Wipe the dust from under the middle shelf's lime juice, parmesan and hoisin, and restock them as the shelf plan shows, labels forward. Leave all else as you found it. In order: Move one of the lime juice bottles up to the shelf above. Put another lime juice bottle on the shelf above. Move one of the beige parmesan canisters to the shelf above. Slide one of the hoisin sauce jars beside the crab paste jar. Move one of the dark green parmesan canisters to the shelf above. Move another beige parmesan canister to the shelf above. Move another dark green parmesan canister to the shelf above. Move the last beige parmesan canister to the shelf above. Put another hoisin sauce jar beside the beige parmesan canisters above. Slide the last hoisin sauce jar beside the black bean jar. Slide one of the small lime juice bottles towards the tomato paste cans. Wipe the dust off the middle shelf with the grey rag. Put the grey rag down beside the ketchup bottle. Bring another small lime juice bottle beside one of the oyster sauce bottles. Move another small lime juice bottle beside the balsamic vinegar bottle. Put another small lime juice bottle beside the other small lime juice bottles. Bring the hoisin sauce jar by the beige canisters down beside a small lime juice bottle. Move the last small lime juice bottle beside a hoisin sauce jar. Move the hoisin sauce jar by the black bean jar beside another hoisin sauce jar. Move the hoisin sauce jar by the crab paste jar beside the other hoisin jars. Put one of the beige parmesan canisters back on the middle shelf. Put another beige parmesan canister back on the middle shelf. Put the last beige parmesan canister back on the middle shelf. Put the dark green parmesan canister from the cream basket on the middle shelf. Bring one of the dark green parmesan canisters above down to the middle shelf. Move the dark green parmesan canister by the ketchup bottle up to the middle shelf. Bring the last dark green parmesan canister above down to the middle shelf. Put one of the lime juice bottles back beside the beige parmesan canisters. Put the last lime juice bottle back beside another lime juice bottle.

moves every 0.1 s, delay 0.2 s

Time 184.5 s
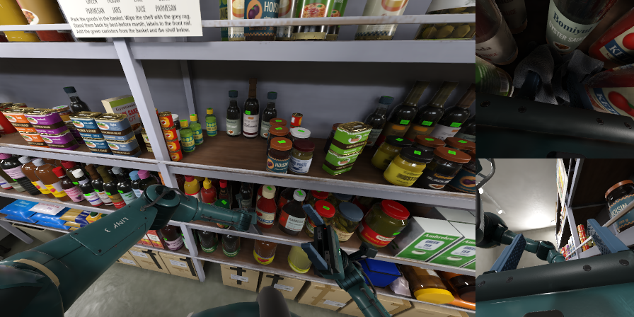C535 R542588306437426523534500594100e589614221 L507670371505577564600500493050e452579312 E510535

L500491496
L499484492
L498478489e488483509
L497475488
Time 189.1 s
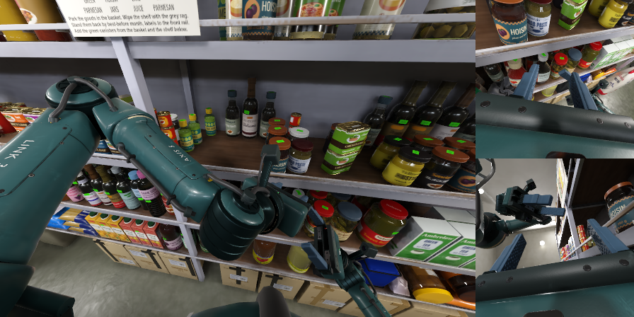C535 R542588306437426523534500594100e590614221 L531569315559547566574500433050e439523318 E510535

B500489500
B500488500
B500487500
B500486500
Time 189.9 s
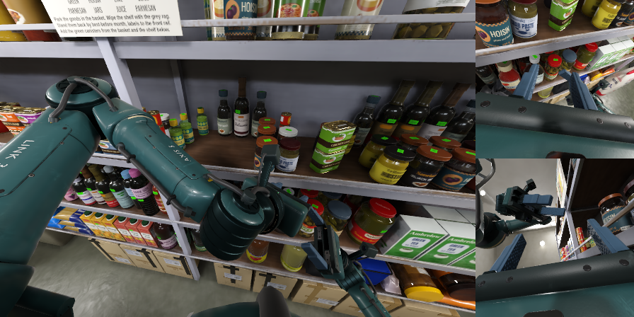C535 R542588306437426523534500594100e591614221 L531569315559547566574500433050e440523318 E510535

B500479500
B500478500
B500477500
B500476500
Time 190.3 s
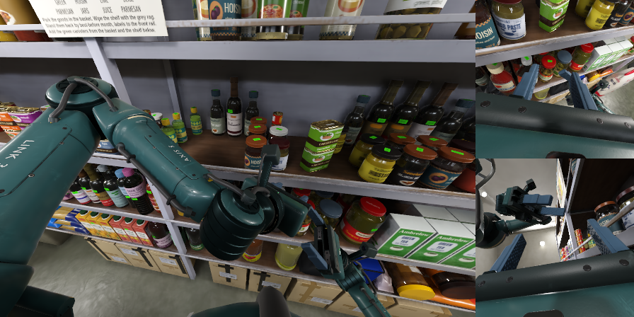C535 R542588306437426523534500594100e591614221 L531569315559547566574500433050e440522318 E510535

B500475500
B500474499
B499473499
B499472500
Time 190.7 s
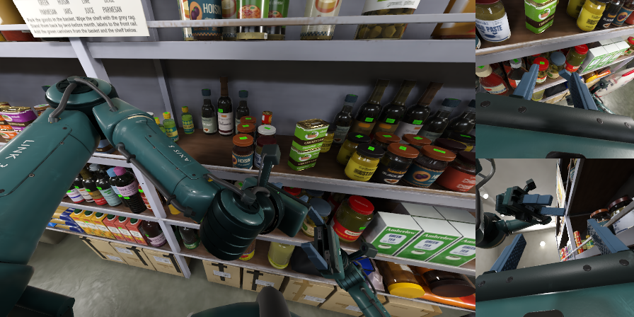C535 R542588306437426523534500594100e591614221 L531569315559547566574500433050e440523318 E510535

B500470500
B500469500
B500469500
B500468500
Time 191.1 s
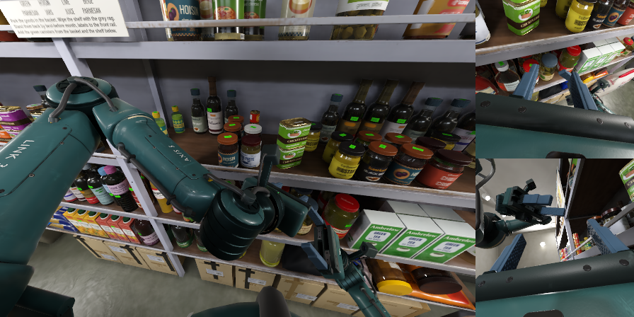C535 R542588306437426523534500594100e590614221 L531569315559547566574500433050e439522318 E510535

B500467500
B499467500
B499466500
B500465500
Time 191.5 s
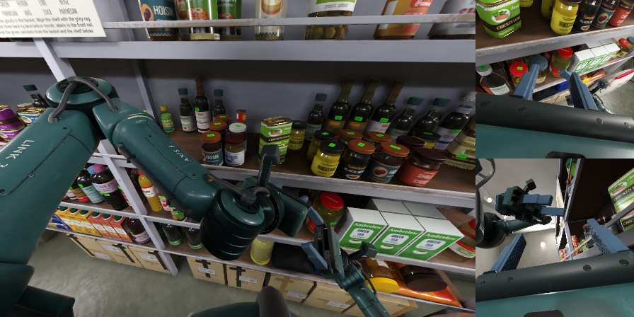C535 R542588306437426523534500594100e591614221 L531569315559547566574500433050e440523318 E510535

B500464500
B500463500
B500463500
B499463500
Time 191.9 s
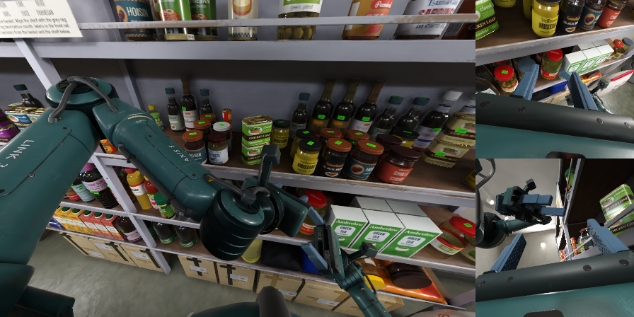C535 R542588306437426523534500594100e592614221 L531569315559547566574500433050e441522318 E510535

B499462500
B500461500
B500461499
B500461499
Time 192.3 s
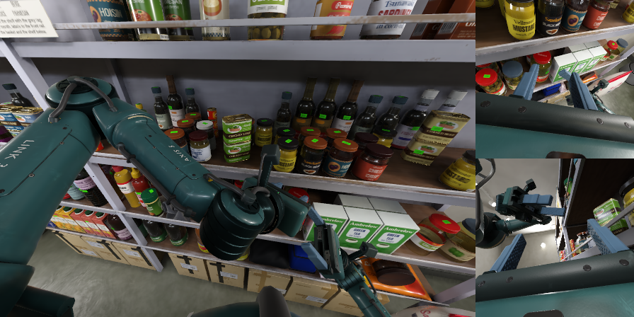C535 R542587306437426523534500594100e592614221 L531569315559547566574500433050e441523318 E510535

B499461500
B499460500
B500460500
B500460500
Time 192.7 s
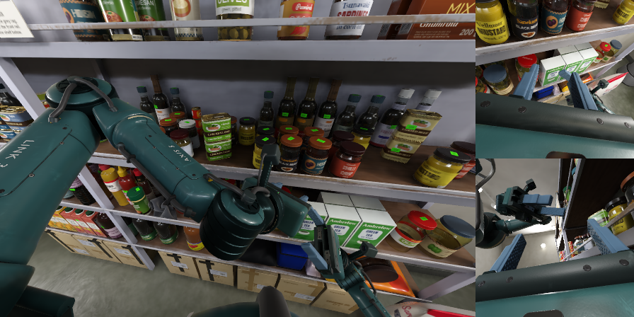C535 R542587306437426523534500594100e590614221 L531569315559547566574500433050e439523318 E510535

B500460500
B500459500
B499459500
B499460500
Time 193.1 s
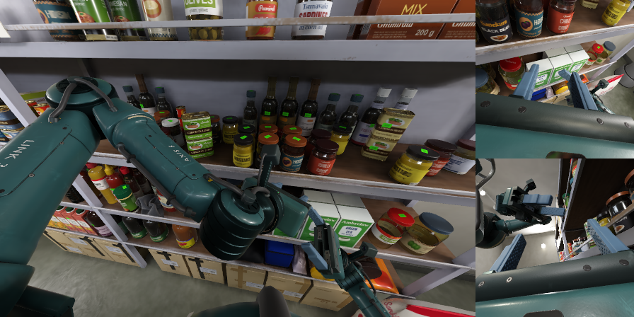C535 R542587306437426523534500594100e592614221 L531569315559547566574500433050e441523318 E510535

B500460500
B500460500
B500460500
B499460500
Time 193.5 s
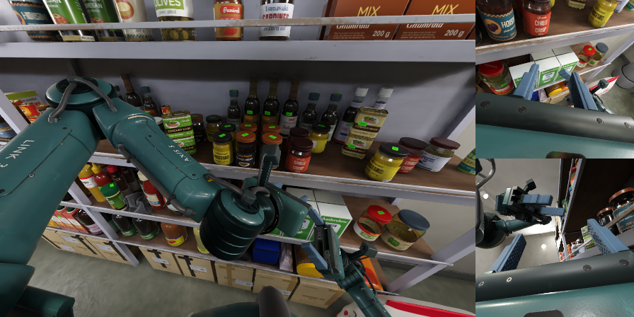C535 R542587306437426523534500594100e592614221 L531569315559547566574500433050e441522318 E510535

B499460499
B500461499
B500461500
B500462500
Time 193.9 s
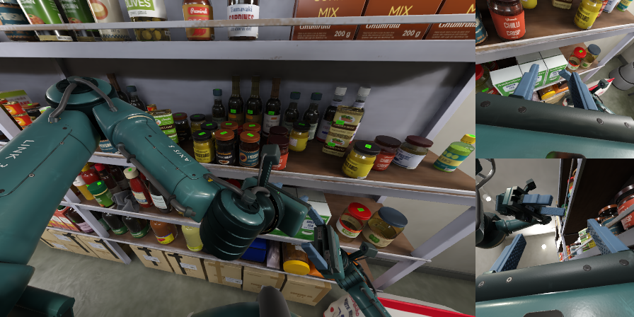C535 R542587306437426523534500594100e592614221 L531569315559547566574500433050e441522318 E510535

B499462500
B499462500
B500463500
B500464500
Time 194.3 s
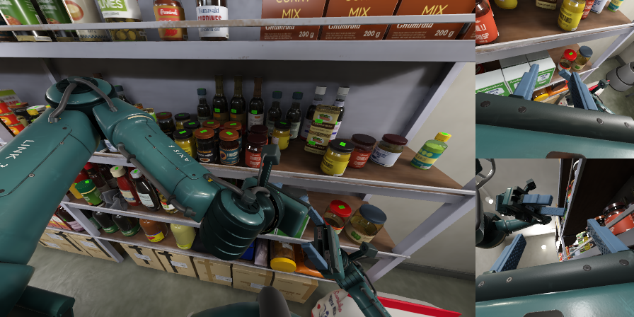C535 R542588306437426523534500594100e592614221 L531569315559547566574500433050e441523318 E510535

B500464500
B500465500
B500466500
B499467500
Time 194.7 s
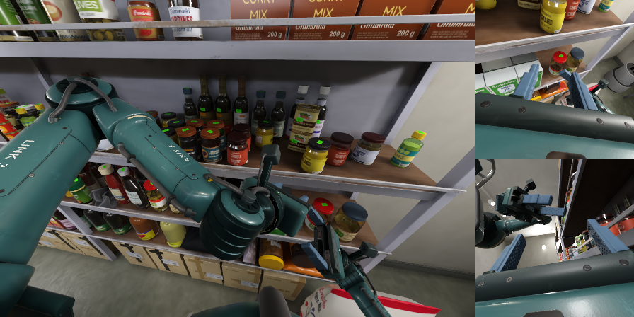C535 R542587306437426523534500594100e591614221 L531569315559547566574500433050e441522318 E510535

B499467500
B500468500
B500469500
B500470500
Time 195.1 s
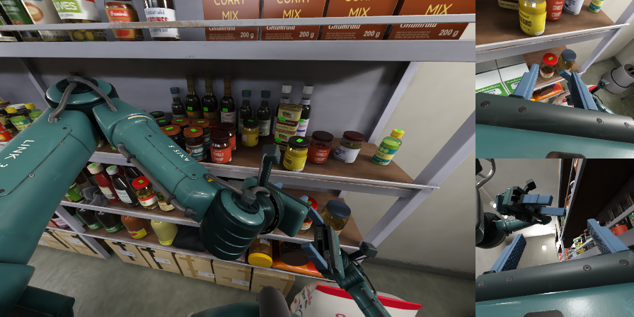C535 R542587306437426523534500594100e591614221 L531569315559547566574500433050e440522318 E510535

B500471500
B500471499
B499472499
B499474500
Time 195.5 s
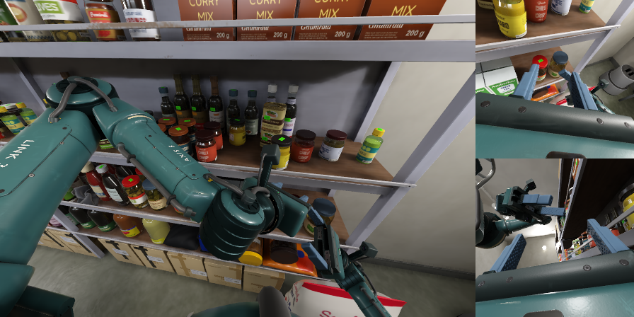C535 R542588306437426523534500594100e591614221 L531569315559547566574500433050e440522318 E510535

B500475500
B500476500
B500477500
B500479500
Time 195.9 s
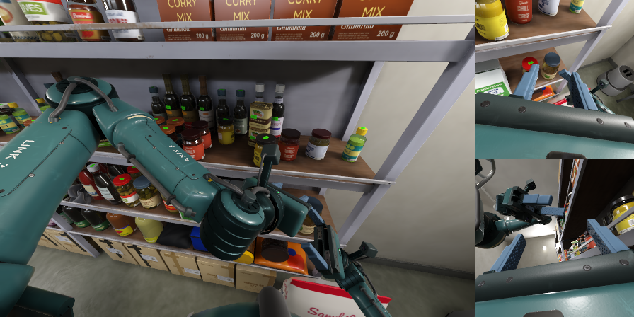C535 R542587306437426523534500594100e591614221 L531569315559547566574500433050e440523318 E510535

B500480500
B500481500
B500482500
B500483500
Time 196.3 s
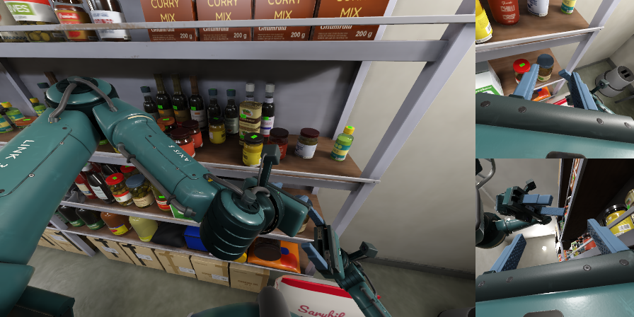C535 R542588306437426523534500594100e591614221 L531569315559547566574500433050e440522318 E510535

B499484500
B499486500
B500487500
B500488500
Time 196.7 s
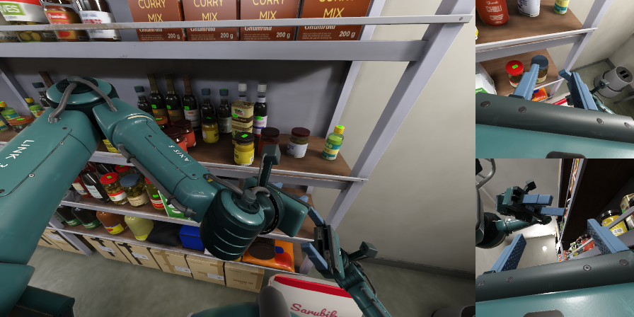C535 R542588306437426523534500594100e590614221 L531569315559547566574500433050e439522318 E510535

B500490500
B500491500
B500493500
B500494500
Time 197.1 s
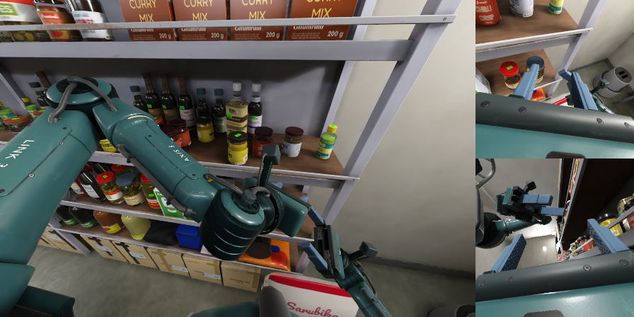C535 R542588306437426523534500594100e589614221 L531569315559547566574500433050e439523318 E510535

B500495500
B500496500
hold
hold
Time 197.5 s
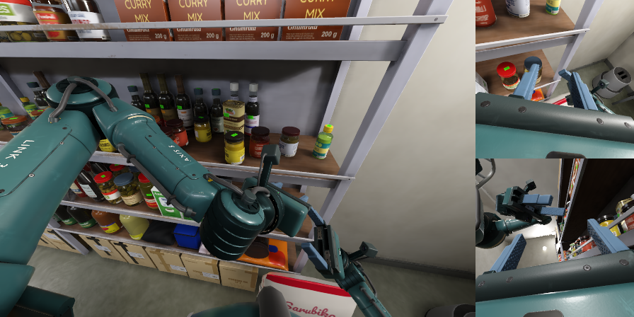C535 R542588306437426523534500594100e590614221 L531569315559547566574500433050e439523318 E510535

hold
L505499508501501499500
L512497517502502499500
L519496527502503498500
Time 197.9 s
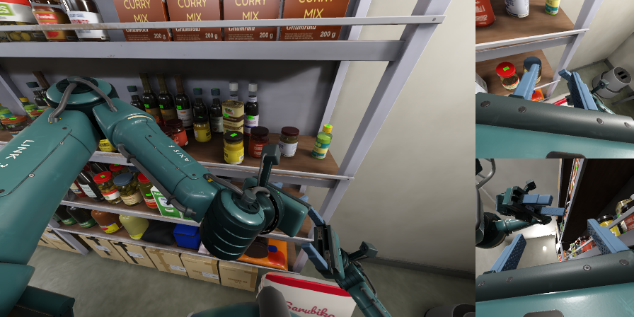C535 R542587306437426523534500594100e590614221 L532569315559547565574500433050e438523318 E510535

L525494535502504497500
L527493539503505496500
L528492540504506496500
L529493541504506496500
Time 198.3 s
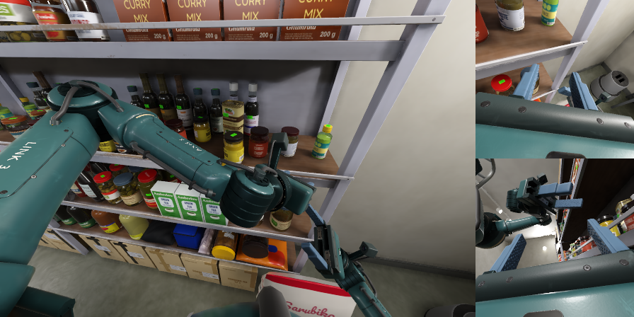C535 R542587306437426523534500594100e590614221 L541567328564543564571500430050e438525319 E510535

L530493541503505495500
L529493541503505495500
L528493540504505496500
L526493535503505496500
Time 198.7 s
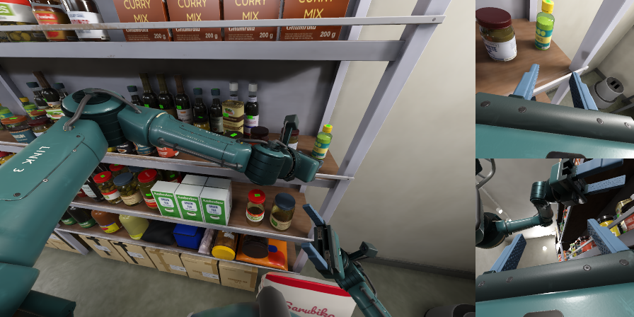C535 R542588306437426523534500594100e589614221 L553564347571535561565500424050e442529320 E510535

L524494531502505496500
L523494531503504496500
L524493531503504496503
L522494527502504497500
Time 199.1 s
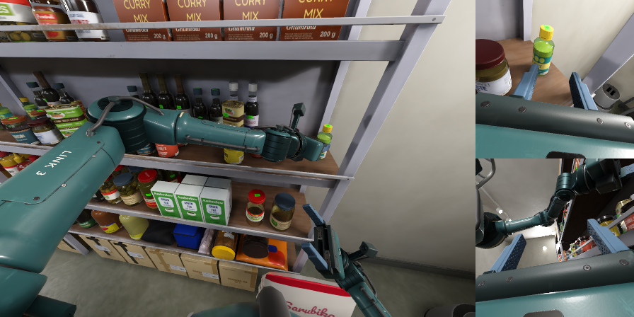C535 R542587306437426523534500594100e589614221 L564561362577529557559500420050e451532320 E510535

L517496521502503498500
L509497511
L503499503500500499500
hold
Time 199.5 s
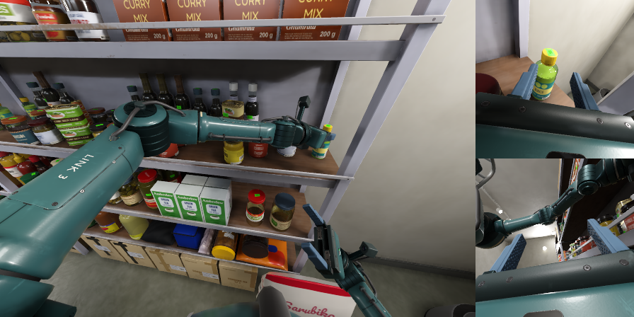C535 R542588306437426523534500594100e589614221 L573559373581524554555500417053e459532319 E510535

L500500500
hold
hold
L506499508500501499500
L512499515501502498500
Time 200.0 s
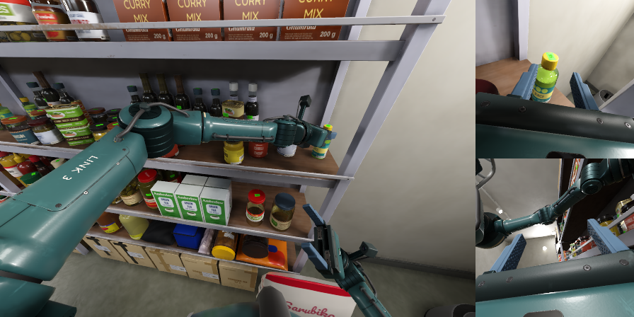C535 R542588306437426523534500594100e589614221 L573559373581524554555500417053e459533320 E510535

L515499516501503498500
L514498514501502499500
L508497508501501499500
hold
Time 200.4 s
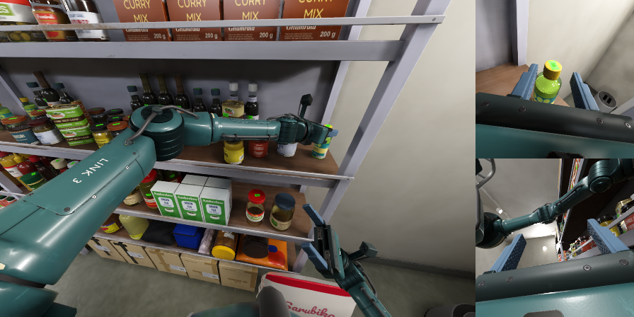C535 R542588306437426523534500594100e589614221 L578558379583522551553499415053e468533317 E510535

hold
hold
hold
L501500500500500500460
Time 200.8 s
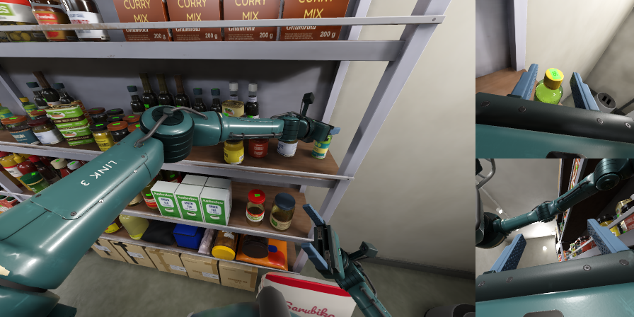C535 R542588306437426523534500594100e590614221 L579558381584521551552500415053e469534317 E510535

L500500500500500500460
L500500500500500500460
L500500500500500500462
hold
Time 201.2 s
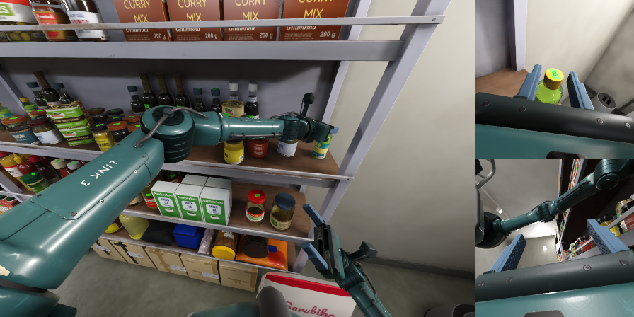C535 R542588306437426523534500594100e590614221 L579558381584521551552500415029e469534317 E510535

hold
L500499500
L500490500
L500479500
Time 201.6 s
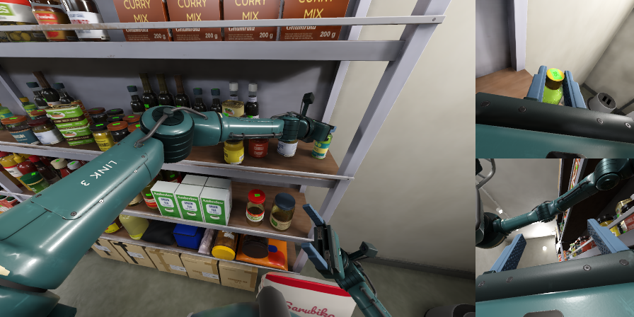C535 R542588306437426523534500594100e590614221 L579558381584521551552500415027e469534317 E510535

L500474500
L500475500
L500484500
hold
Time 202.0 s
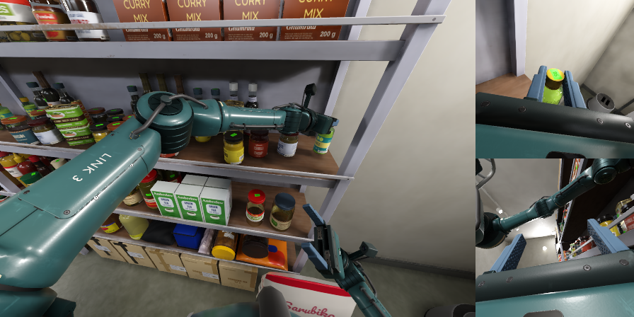C535 R542587306437426523534500594100e590614221 L580549381584521551552500415027e470524315 E510535

hold
hold
L499499500
R500505499 L497499496
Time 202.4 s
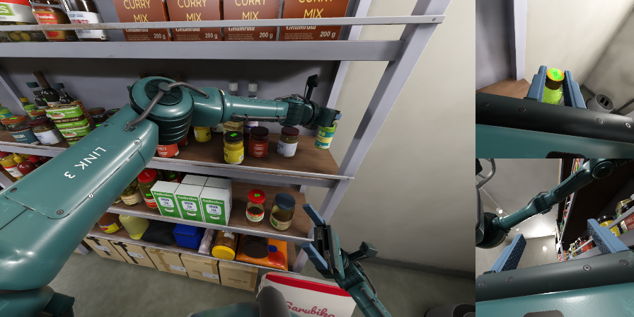C535 R542588306437426523534500594100e589614221 L580547381584521551552500415027e470523314 E510535

R500514497 L493500490500501500500
R500520496 L488500482500502500500
R500520496500499500500 L482499474500504500500
R500515497 L478499465500506500500
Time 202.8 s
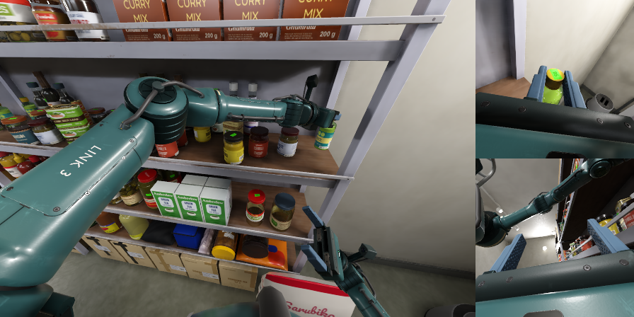C535 R542592306437426523534500594100e588615221 L577547378584521550551500414027e464523316 E510535

R499507499 L476499460500508500500
L478499460500508500500
L483499464500508500500
L488500467500508500500
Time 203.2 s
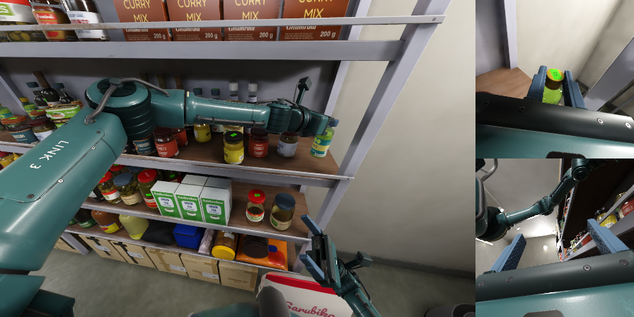C535 R542597305437426522533500594100e587615222 L568546362588521543544500410027e446523319 E510535

L491500468500508500500
L492501467500507500500
L493501467500507500500
L494502467500507500500
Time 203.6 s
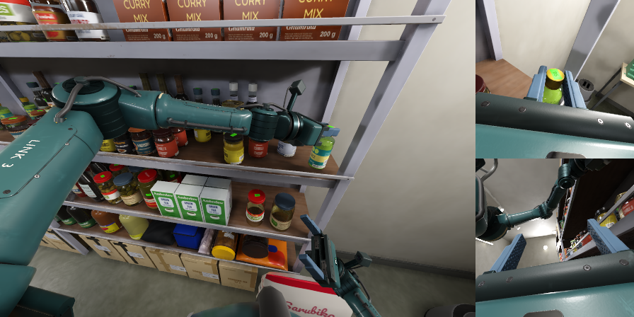C535 R542597305437426522533500594100e587615222 L562546345593521531532500405027e438523318 E510535

L496502468500507500500e490505500
L496503464500508500500
L496505458500509500500
L496505452500510500500
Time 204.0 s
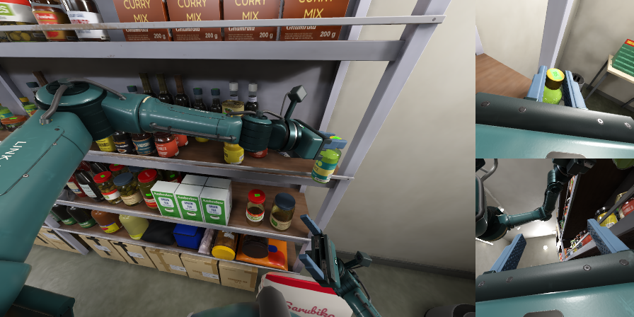C535 R542597305437426522533500594100e587615222 L560547332595521522523500403027e433524318 E510535

L496507449500511500500
L497508447500512500500
L497508447500512500500
L497508451500511500500
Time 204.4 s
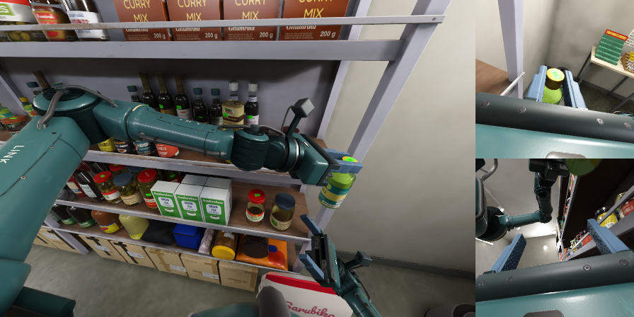C535 R542597305437426522533500594100e587615222 L558550311597521507508500400027e432527319 E510535

L498508457500510500500
L498506466500508500500
L498504475500506500500
L499503485500504499500
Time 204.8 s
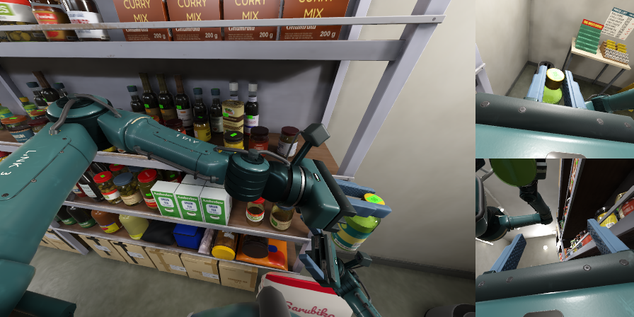C535 R542597305437426522533500594100e587615222 L557553290597521492492500400027e434530320 E510535

L500501494
hold
hold
hold
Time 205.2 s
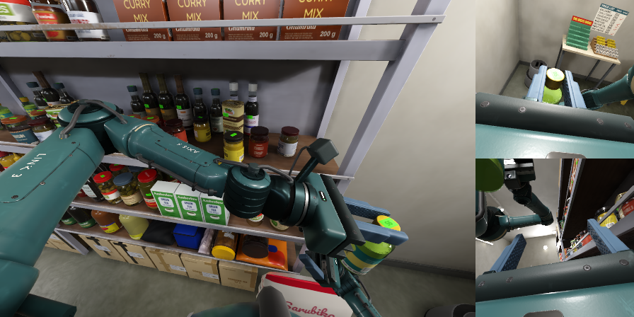C535 R542597305437426522533500594100e587615222 L557554285597520487487501401027e435532320 E510535

hold
B500502500
B500504500
B500506500
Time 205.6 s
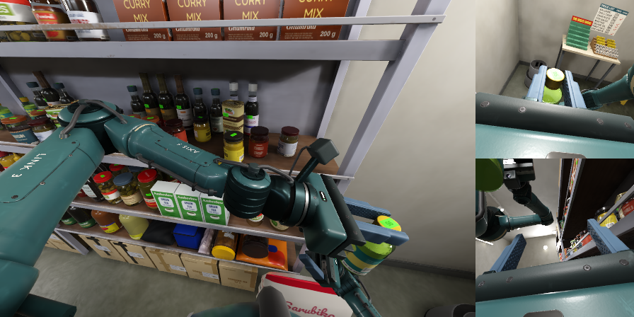C535 R542597305437426522533500594100e587615222 L557555285597521487487500401027e435532320 E510535

B500507500
B500508500
B500510500
B501512500
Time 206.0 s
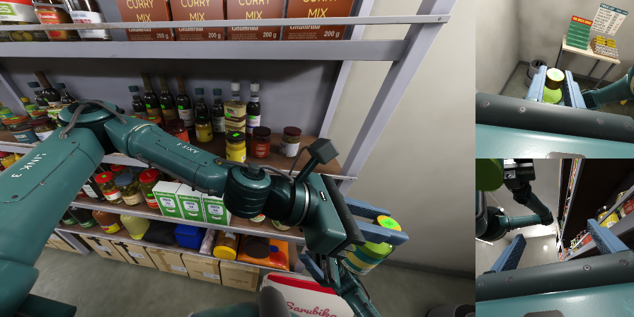C535 R542597305437426522533500594100e587615222 L557555285597521488487500401027e435532320 E510535

B501513500
B500514500
B500516500
B500518500
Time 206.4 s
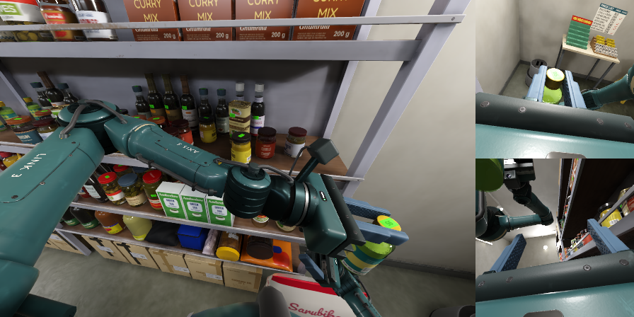C535 R542597305437426522533500594100e587615222 L557555285597520488487500401027e434532320 E510535

B500519500
B501520501
B501521501
B500523500
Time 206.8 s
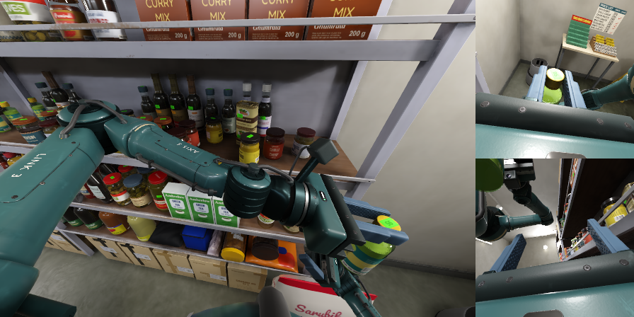C535 R542597305437426522533500594100e586615222 L557554285597520488487500401027e434532320 E510535

R500500500 B500524500
B501525500
B501527500
B501528500
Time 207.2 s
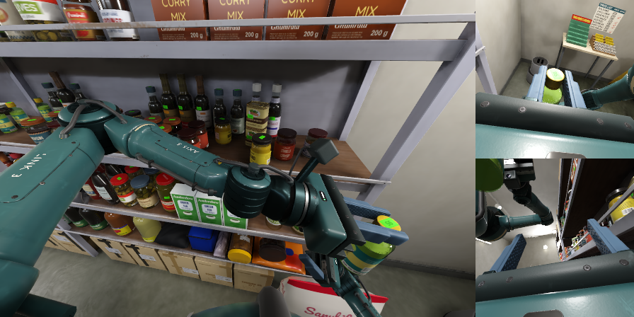C535 R542597305437426522533500594100e586615222 L557554285597520488487501401027e434532320 E510535

B500529500
B500530500
B501531500
B501531501
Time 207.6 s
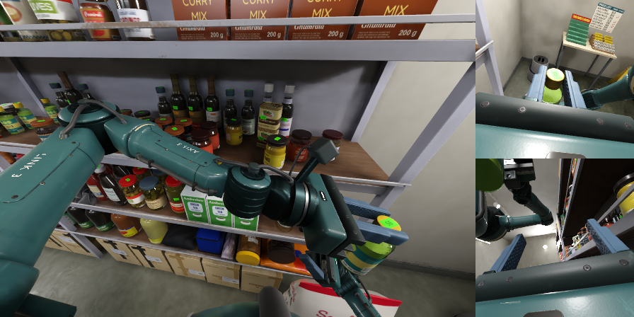C535 R542597305437426522533500594100e586615222 L557555285597521488487500401027e434532320 E510535

B501532501
B501534500
B500535500
B500535500
